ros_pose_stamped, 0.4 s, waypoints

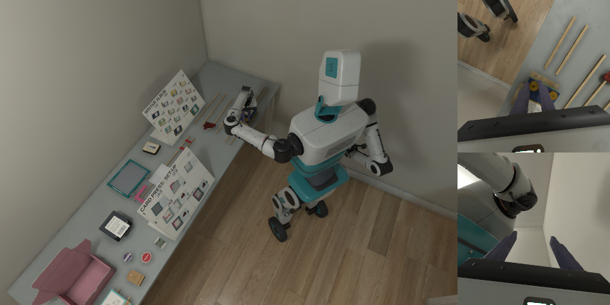R 117 -241 250, 41 18 89, 60 -79 -12, 90. L 547 143 51, 0 0 -100, 37 93 0, 23. Base. Camera -451 726 1487, 49 -21 -85, -48 -88 -6
right_pose: {position: {x: 0.1168, y: -0.2410, z: 0.2500}, orientation: {x: -0.230, y: -0.017, z: -0.919, w: 0.321}}
right_gripper: {position: 0.0897}
left_pose: {position: {x: 0.5466, y: 0.1426, z: 0.0507}, orientation: {x: -0.189, y: -0.982, z: 0.001, w: 0.000}}
left_gripper: {position: 0.0227}
base: {forward: 0.0000, left: 0.0000, turn_left: 0.000}

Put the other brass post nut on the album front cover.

right_pose: {position: {x: 0.1170, y: -0.2410, z: 0.2500}, orientation: {x: -0.230, y: -0.017, z: -0.919, w: 0.321}}
left_pose: {position: {x: 0.5466, y: 0.1426, z: 0.0497}, orientation: {x: -0.175, y: -0.985, z: 0.001, w: 0.001}}
left_gripper: {position: 0.0347}
base: {forward: 0.0002, left: 0.0000, turn_left: 0.000}
